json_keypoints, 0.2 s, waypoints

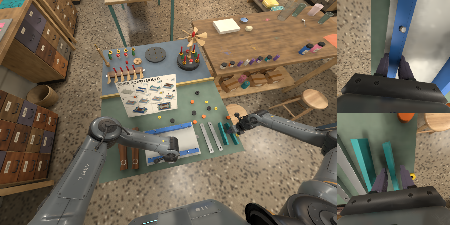R 323 -523 851, 0 0 -100, 8 -100 0, 36. L 242 -27 876, 0 0 -100, 100 0 0, 28. Base. Head -12 67. Camera 217 -12 1706, 38 -8 -92, -20 -98 0
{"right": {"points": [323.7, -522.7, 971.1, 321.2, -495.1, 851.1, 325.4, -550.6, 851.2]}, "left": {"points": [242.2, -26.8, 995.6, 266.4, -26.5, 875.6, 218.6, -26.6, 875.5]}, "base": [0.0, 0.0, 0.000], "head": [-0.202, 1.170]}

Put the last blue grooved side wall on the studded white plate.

{"right": {"points": [324.5, -521.9, 971.4, 323.4, -512.4, 851.4, 324.9, -532.3, 851.4]}, "left": {"points": [242.0, -27.7, 995.6, 279.2, -27.4, 875.7, 205.4, -27.5, 875.5]}, "base": [-0.1, 0.1, 0.000]}
